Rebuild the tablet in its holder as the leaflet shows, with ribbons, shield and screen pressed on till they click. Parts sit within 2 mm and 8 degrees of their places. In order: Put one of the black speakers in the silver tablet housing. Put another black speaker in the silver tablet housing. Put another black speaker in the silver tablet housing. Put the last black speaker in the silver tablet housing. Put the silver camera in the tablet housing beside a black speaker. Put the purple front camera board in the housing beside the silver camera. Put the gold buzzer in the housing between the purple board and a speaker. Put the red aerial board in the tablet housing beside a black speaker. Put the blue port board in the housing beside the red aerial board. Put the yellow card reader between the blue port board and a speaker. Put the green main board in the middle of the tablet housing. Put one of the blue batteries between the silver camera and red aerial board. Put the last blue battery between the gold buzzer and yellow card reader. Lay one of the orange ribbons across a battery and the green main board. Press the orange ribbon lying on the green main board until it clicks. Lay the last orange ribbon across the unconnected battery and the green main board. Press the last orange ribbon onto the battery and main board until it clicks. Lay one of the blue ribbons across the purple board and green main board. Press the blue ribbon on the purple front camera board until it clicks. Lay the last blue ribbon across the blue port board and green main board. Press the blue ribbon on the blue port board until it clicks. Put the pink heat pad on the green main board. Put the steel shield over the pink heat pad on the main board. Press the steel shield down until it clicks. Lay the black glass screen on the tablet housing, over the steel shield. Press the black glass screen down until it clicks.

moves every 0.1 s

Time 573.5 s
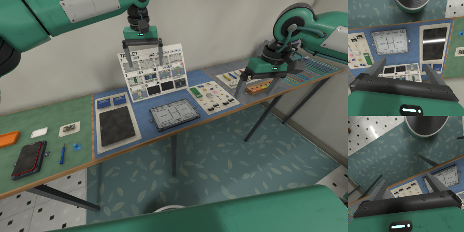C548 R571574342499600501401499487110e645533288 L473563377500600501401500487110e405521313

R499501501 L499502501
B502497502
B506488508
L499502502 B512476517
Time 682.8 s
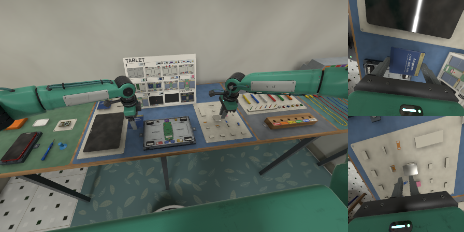C548 R568634372499600501493499600018e630545311 L453632358500600501488499599090e377558304

L549504483e526501518
L547506484e530501519
L541508486
L533510487
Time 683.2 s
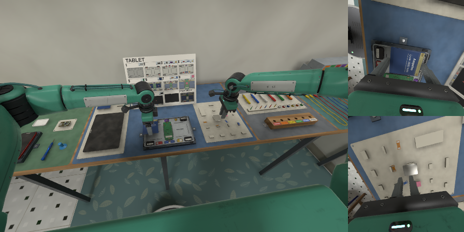C548 R568634372499600501493499600018e630545311 L472635352500600501488499599090e389560311

L522508490500499500500
L513506492
L505504495
hold
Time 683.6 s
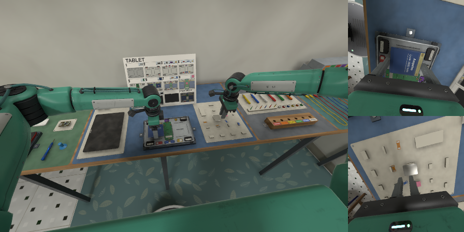C548 R568634372499600501493499600018e630545311 L477637349499600501487499599090e394562314

hold
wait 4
L499501500
hold
hold
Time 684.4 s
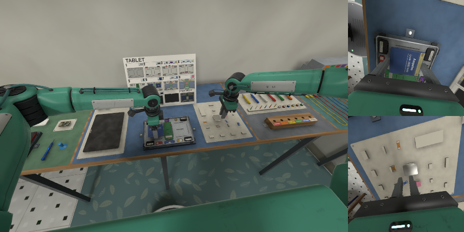C548 R568634372499600501493499600018e630545311 L477637350500600500487499599090e394562314

hold
L499505498
L499509497500501499500
L499509497
L500507498
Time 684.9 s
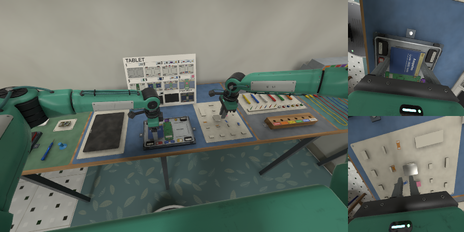C548 R568634372499600501493499600018e630545311 L477640349500600500488500599090e393564313

L500505499
hold
hold
L499501499500500500503
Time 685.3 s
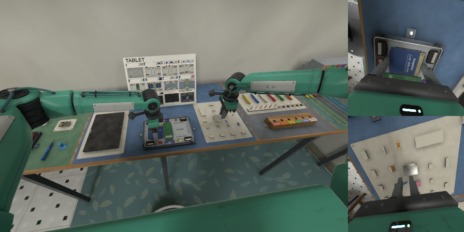C548 R568634372499600501493499600018e630545311 L477641349500600500488500599090e393564313

hold
L500500499
L500495499
L498489500
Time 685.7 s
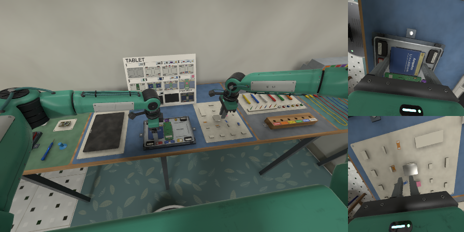C548 R568634372499600501493499600018e630545311 L477640349500600500488500599093e393564313

L490482504e493488497
L481479511e487484494
L469480519
L461484523500500500505
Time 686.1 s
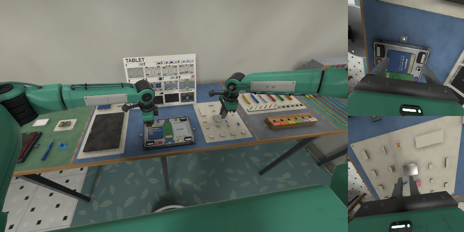C548 R568634372499600501493499600018e630545311 L469632354500600500488500599093e388559311

L457487526
L455492526
L455495527e484496489
L456496527500499500500e488497492
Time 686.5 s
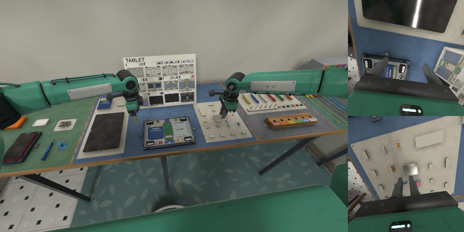C548 R568634372499600501493499600018e630545311 L451628366501600500488500599098e380557306

Re500503501 L455497527e492497493
L455500526
L456501527
L456502527
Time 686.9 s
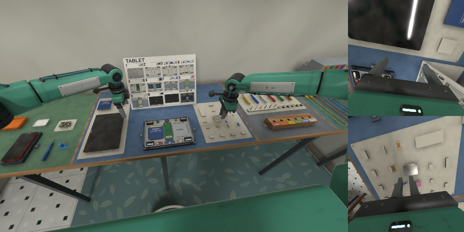C548 R568635372499600500493499600018e631546311 L432628378501600500487500599098e377558304

L455503527
L455505527
L456506527
L456508527e512505509
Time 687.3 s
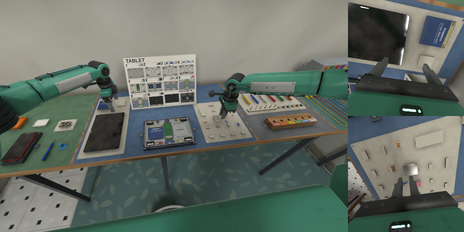C548 R568635372499600501493499600018e631546311 L412629391501600500487500599098e378561304

L458511526
L459513526
L464515522
L471516518
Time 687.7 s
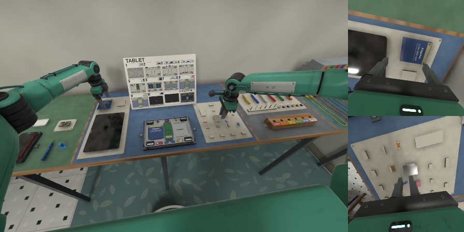C548 R568634372499600501493499600018e631546311 L395634402501600500487500599098e386565309

L481514512
L490510507
L496505503
hold
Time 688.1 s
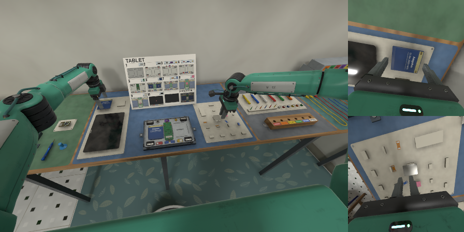C548 R568634372499600501493499600018e631546311 L389639405500600500487500599098e394569313

hold
hold
hold
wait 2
L501500498
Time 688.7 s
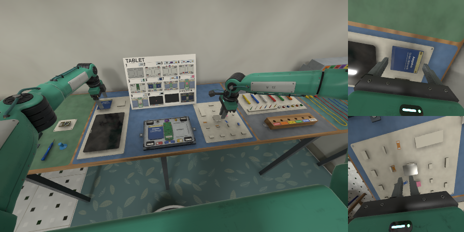C548 R568634372499600501493499600018e631546311 L389639406500600501487499599098e394569313

hold
hold
hold
L499505499
L499509499
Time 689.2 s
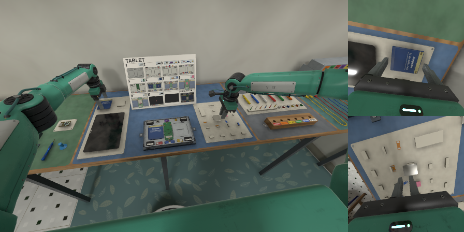C548 R568634372499600501493499600018e631546311 L389640406500600501487499599098e394569313

L500510499
L501507499
L500504499
L500502499
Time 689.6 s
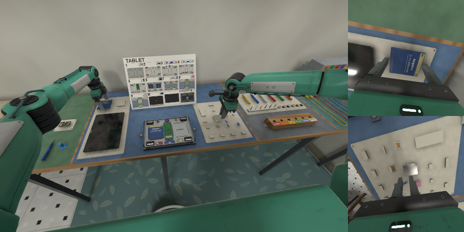C548 R568634372499600501493499600018e631546311 L389643406500600500487500599098e396571314

hold
hold
L500500498500500500490
hold
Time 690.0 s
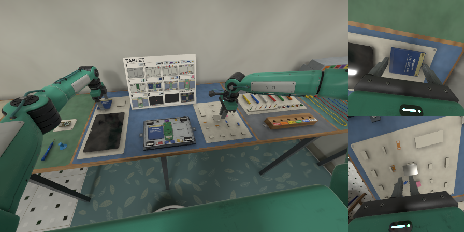C548 R568634372499600501493499600018e631546311 L389643406500600500487500599090e396571314

hold
hold
L500499499
L500495498
L501489495
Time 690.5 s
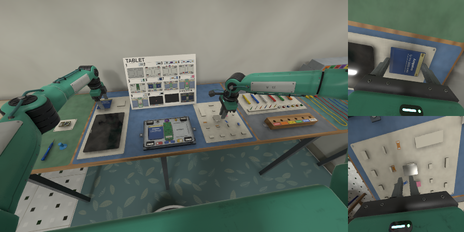C548 R568635371499600500493499600018e631546311 L389641405500600500487500599090e395571313

L507481488
L515476480e465478482
L527476475
L538479473500500500500
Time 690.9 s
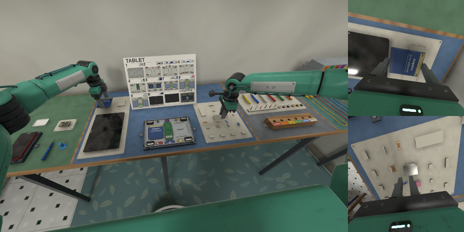C548 R568634372499600501493499600018e631546311 L398632397500600501487499599090e382563307

L546484473
L548487475
L551490476e498490500
L550492478e504490503
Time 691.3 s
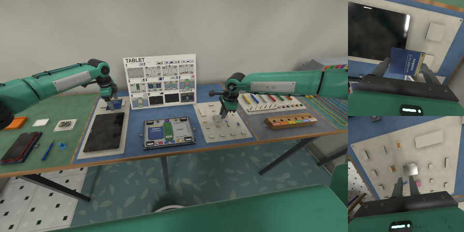C548 R568634372499600500493499600018e631546311 L418626387499600501487499599090e377558303

L552495478e507493505
L552497479e510496507
L552497480e513497509
L552498480e516499511
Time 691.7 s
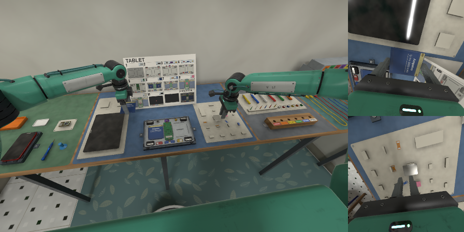C548 R568634372499600501493499600018e631546311 L441624378500600501487499599090e380556306

L551500480e518500512
L552502481e520500512
L552503481e524501514
L551504481e526502514
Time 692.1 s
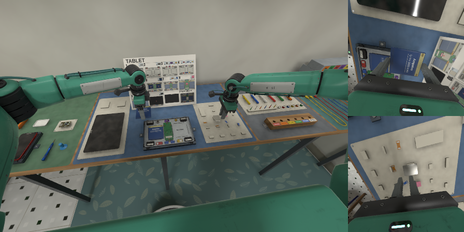C548 R568635372499600500493499600018e631546311 L463626370500600501487499599090e389556311

L552504482e530501515
L551506482e531501514
L551508482
L550510482
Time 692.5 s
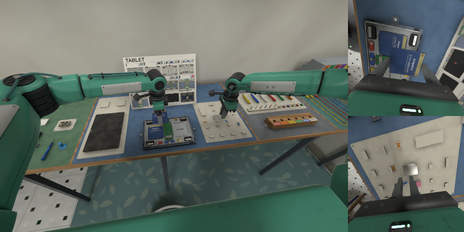C548 R568634372499600501493499600018e631546311 L485628362500600500487500599090e402556318

L550513482
L548516482
L542518484e535511508
L532517488e527507505
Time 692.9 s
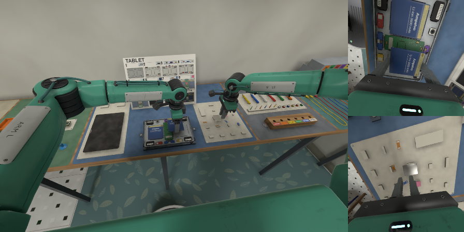C548 R568635372499600501493499600018e630546311 L505635355500600500487500599090e418562322

L521515491
L512512494
hold
L500502498
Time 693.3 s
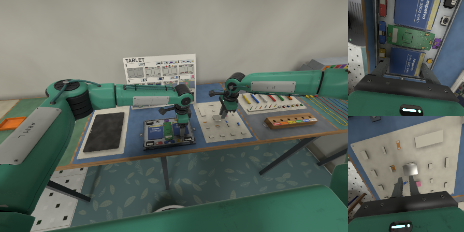C548 R568634372499600501493499600018e631546311 L510639353500600500487500599090e424564323

hold
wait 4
L499500500
hold
L499500499
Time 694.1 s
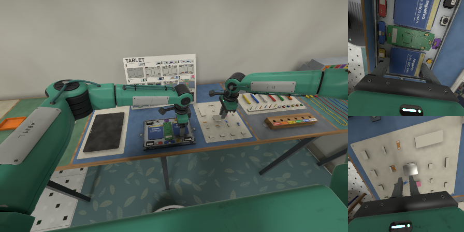C548 R568634372499600501493499600018e631546311 L510639353500600500487500599090e423564323

hold
hold
L499504498
L499507498
L499507498
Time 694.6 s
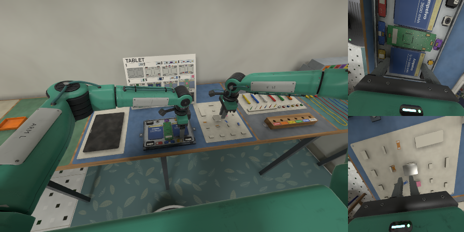C548 R568634372499600501493499600018e631546311 L509640353500600500487500599090e423565322

L499504499
L499502499
L499502499
hold
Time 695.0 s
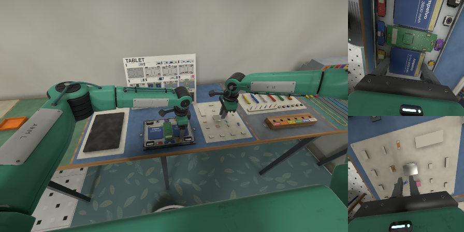C548 R568634372499600501493499600018e631546311 L509641353500600500487500599090e423565322

L500501499500500499503
hold
L499500499
L499495499
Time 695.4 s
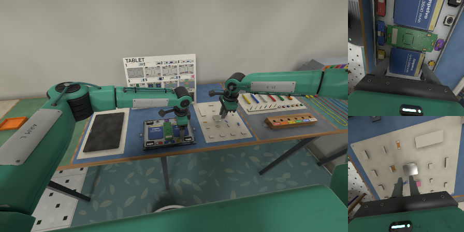C548 R568634372499600501493499600018e631546311 L509641353501600500487500599093e423566322

L497489499
L485485499
L471484498
L458487498e459488491
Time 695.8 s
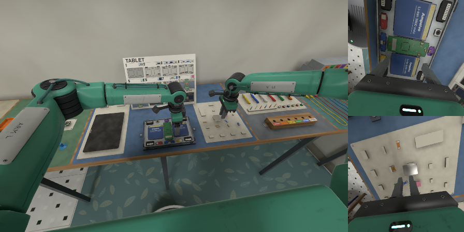C548 R568634372499600501493499600018e630546311 L501635353501600500487500599093e416562321

Re498497501 L449490498500500499467e454489486
L445493497500500499500e449493483
L445494497500500499500e452493481
L445497497500500499500e453494479
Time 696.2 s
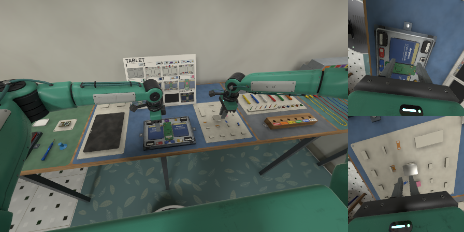C548 R568634372499600501493499600018e630545311 L478632352503600501487500599060e396559315

L445498498500500499500
L444499497
L445499497500500499500
L444500497e460499470
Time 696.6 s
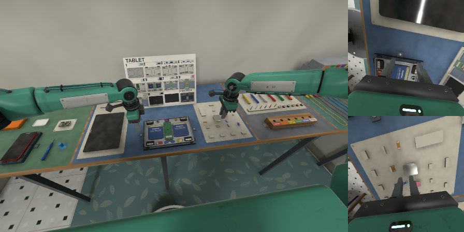C548 R568634372499600501493499600018e630545311 L454631352505600501487499599060e377558303

L445501497500500499500e464498470
L445501498e467498469
R499501499 L445502498e470500469
R496500499 L445503497500500499500e473501469
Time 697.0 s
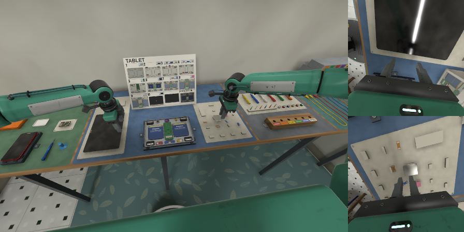C548 R568635372499600501493499600018e630545312 L430631351506600501487500599060e362558290

R491499498 L445503497e474500468
R482498497 L446504498e478500470
R475497495 L446505498501500499500e481501471
R468497494 L446507498e483502472
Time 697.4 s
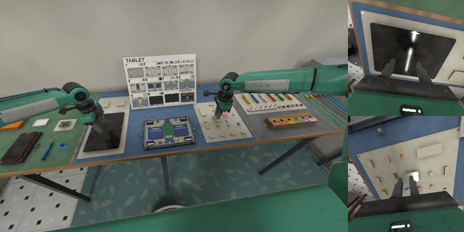C548 R559633371499600501493499600018e627544315 L406633351508600502487499599060e352558276

R464498494 L447508497e486502475
R467506494 L453509497500500499500
R475512496 L462509498
R486513497 L474508499
